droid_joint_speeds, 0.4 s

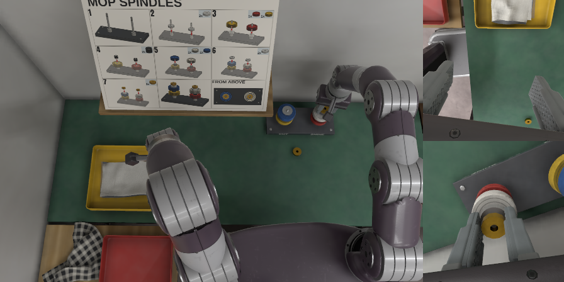R joints 4 61 10 77 0 32 13, 533 -222 121, 0 0 -100, 29 96 0, 28. L joints 17 5 14 133 0 29 -123, 307 266 309, -1 0 -100, 96 -27 -1, 93. Torso joints 836. Base. Camera 54 184 1287, 32 -2 -95, -8 -100 -1

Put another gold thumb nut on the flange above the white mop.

[-0.01, 0.00, 0.01, -0.01, 0.00, 0.01, 0.71, 1.00, 0.00, 0.00, 0.00, 0.00, 0.00, 0.00, 0.00, 0.01, 0.000, 0.000, 0.000, 0.000]
